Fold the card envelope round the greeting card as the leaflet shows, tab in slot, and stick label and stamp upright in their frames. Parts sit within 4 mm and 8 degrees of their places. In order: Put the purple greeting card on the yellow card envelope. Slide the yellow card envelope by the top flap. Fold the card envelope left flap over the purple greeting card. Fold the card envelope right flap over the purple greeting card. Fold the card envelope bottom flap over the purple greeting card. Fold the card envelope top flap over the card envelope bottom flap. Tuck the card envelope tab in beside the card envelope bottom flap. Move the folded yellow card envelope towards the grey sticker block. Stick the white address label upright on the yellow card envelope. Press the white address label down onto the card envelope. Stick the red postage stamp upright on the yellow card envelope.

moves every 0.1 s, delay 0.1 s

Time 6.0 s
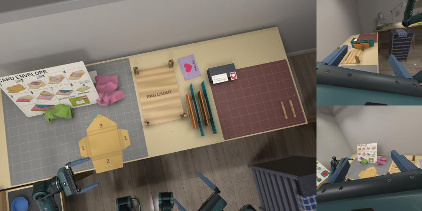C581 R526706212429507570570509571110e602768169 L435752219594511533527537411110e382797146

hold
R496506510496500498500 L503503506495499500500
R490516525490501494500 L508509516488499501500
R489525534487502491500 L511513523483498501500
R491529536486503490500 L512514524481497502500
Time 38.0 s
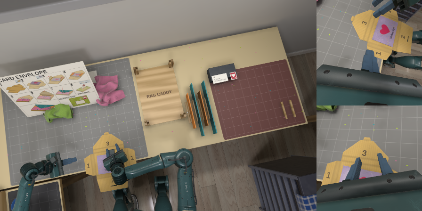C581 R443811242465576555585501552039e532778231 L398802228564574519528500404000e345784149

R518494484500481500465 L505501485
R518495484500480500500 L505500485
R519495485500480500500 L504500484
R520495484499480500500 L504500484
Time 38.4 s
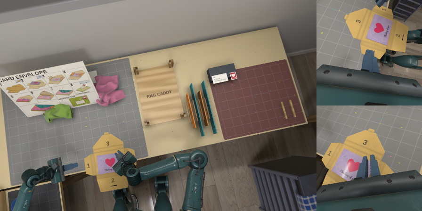C581 R451809235451575544567500575003e548777229 L400802221564574519528500404000e343779142

R520495483499480501500 L504500485
R520494483500481501500e536493487 L504500485
R520495483500481500500 L504500484
R520495484500480500500 L504500484
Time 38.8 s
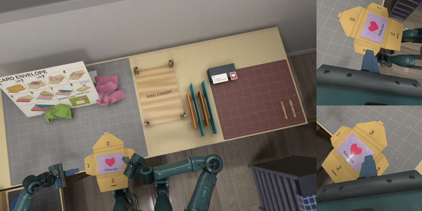C581 R459806228440575528543501590000e564775224 L402802215564574519528500404000e343770134

R520494484500480501500 L504500485
R520494483500480501500 L504500485
R521494482500480500500 L504500484
R521495483501480500500 L505500484
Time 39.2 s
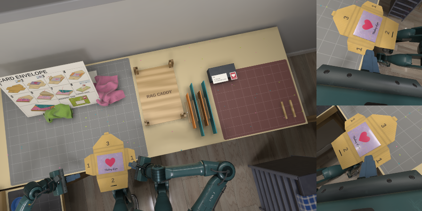C581 R468804221434574509515501599000e578773217 L404802208564574519528500404000e343759128

R520495484501481500500 L504500485
R512497490500488500500 L502500491
R504499496 L501500497
R500501500500499500500
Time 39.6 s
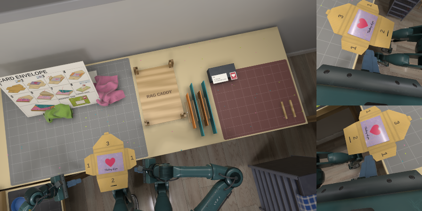C581 R475802215433574496493500600000e585772211 L405802203564574519528500404000e345750123

hold
hold
R495488504499505500540
R489479509499510499540
R484483512500515499540
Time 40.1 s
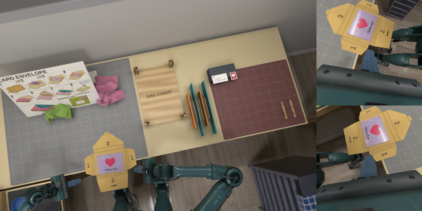C581 R473799216433574498498500600007e583770213 L405802203564574519528500404000e345751123

R481493514500517500540e481488515
R481499514500518500540
R481500515500518499540
R481500515500519499540
